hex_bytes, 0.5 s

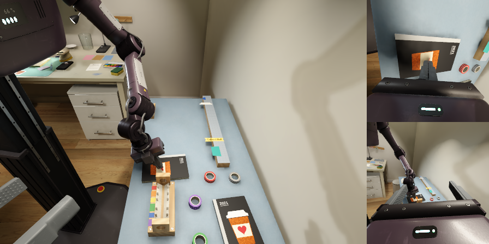R -169 214 111, 42 7 91, 87 -32 -38, 110. L -77 588 449, 36 93 5, 92 -37 13, 0. Base. Camera 628, 2 63 77, 100 -3 0

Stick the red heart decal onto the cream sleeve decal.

8008008008008008000008027ED817A1C7F8800F3C800800800
